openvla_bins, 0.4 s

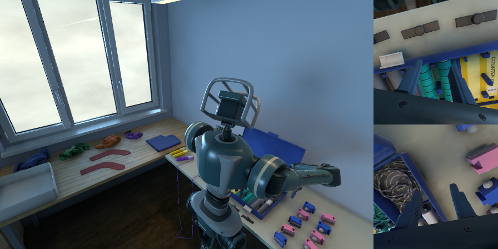R 670 452 1242, 2 90 44, 40 40 -83, 46. L 350 462 1279, 0 90 43, -21 -42 88, 44. Base. Camera 1064, -1 -90 -44

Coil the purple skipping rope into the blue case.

128 128 128 128 128 128 107 128 128 128 128 128 128 103 127 168 128
